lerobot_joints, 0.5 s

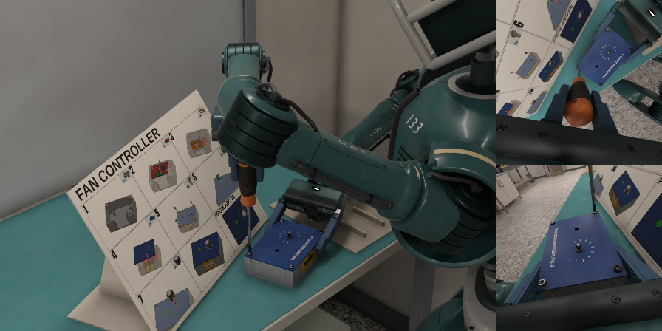R joints 34 59 -70 128 -101 20 -30, 334 -33 879, 22 89 -39, 97 -24 0, 100. L joints 123 23 -106 103 -61 81 -8, 400 48 1061, -1 -1 -100, -99 -15 1, 33. Torso joints 373. Base. Camera 42 1240 1783, 25 -83 -49, -96 -28 -2
{"right_j1.pos": 34.1, "right_j2.pos": 58.9, "right_j3.pos": -69.9, "right_j4.pos": 128.2, "right_j5.pos": -101.3, "right_j6.pos": 19.5, "right_j7.pos": -30.4, "right_grip.pos": 91, "left_j1.pos": 122.6, "left_j2.pos": 22.9, "left_j3.pos": -105.9, "left_j4.pos": 102.9, "left_j5.pos": -60.8, "left_j6.pos": 81.5, "left_j7.pos": -7.5, "left_grip.pos": 30, "t1.pos": 373.1, "forward.pos": 0.0, "left.pos": 0.0, "turn_left.pos": 0.0}

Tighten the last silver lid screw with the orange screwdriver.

{"right_j1.pos": 34.1, "right_j2.pos": 58.9, "right_j3.pos": -69.9, "right_j4.pos": 128.3, "right_j5.pos": -101.5, "right_j6.pos": 19.5, "right_j7.pos": -30.2, "right_grip.pos": 82, "left_j1.pos": 132.2, "left_j2.pos": 19.0, "left_j3.pos": -117.1, "left_j4.pos": 102.8, "left_j5.pos": -52.9, "left_j6.pos": 74.0, "left_j7.pos": 54.8, "left_grip.pos": 0, "t1.pos": 373.1, "forward.pos": -0.2, "left.pos": 0.0, "turn_left.pos": 0.0}
